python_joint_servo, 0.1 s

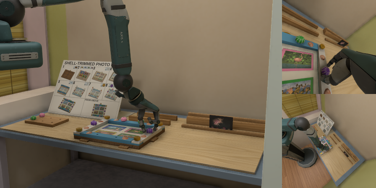R joints 15 69 107 -33 -2, 557 -115 856, 1 -2 -100, 97 -23 1, 20, tips 15 23 124, 16 71 126, 6 43 74. Torso joints 845. Base. Camera -268 -1136 1259, 60 78 -19, 79 -61 -1
arm.servo_j([0.255, 1.207, 1.859, -0.580, -0.026])
arm.gripper.move(0.020)
arm.move_thumb(0.015, 0.023, 0.124)
arm.move_index(0.016, 0.071, 0.126)
arm.move_middle(0.006, 0.043, 0.074)
torso.move(0.845)
base.move(0.000, 0.000, 0.000)

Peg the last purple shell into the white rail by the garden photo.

arm.servo_j([0.255, 1.213, 1.855, -0.583, -0.026])
arm.move_thumb(0.015, 0.022, 0.124)
arm.move_index(0.015, 0.072, 0.126)
arm.move_middle(0.006, 0.043, 0.075)
